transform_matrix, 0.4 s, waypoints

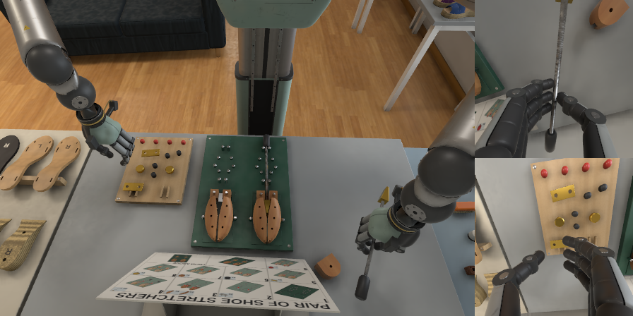R 375 -430 136, 0 0 -100, 4 100 0, 29, tips 0 -24 145, 23 22 147, 0 23 146, -23 22 146. L 596 255 118, 0 0 -100, 40 91 0, 3, tips 0 12 145, 23 -8 147, 0 -8 147, -23 -8 147. Base. Camera 814 -42 775, -57 -5 -82, -5 100 -2
right matrix: -0.999 0.042 0.003 0.375 0.042 0.999 0.000 -0.430 -0.003 0.001 -1.000 0.136; gripper: 0.029; thumb: 0.000 -0.024 0.145; index: 0.023 0.022 0.147; middle: 0.000 0.023 0.146; ring: -0.023 0.022 0.146
left matrix: -0.915 0.405 0.001 0.596 0.405 0.915 0.000 0.255 -0.001 0.000 -1.000 0.118; gripper: 0.003; thumb: 0.000 0.012 0.145; index: 0.023 -0.008 0.147; middle: 0.000 -0.008 0.147; ring: -0.023 -0.008 0.147
base: 0.000 0.000 0.000

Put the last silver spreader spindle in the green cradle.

right matrix: -0.999 0.043 0.003 0.375 0.043 0.999 0.001 -0.431 -0.003 0.001 -1.000 0.136; gripper: 0.030; thumb: 0.000 -0.025 0.144; ring: -0.023 0.023 0.146
left matrix: -0.479 0.878 -0.006 0.528 0.878 0.479 -0.005 0.161 -0.001 -0.008 -1.000 0.125; gripper: 0.000; thumb: 0.000 0.002 0.141; index: 0.023 -0.002 0.145; middle: 0.000 -0.003 0.145; ring: -0.023 -0.003 0.144
base: 0.000 0.000 0.001
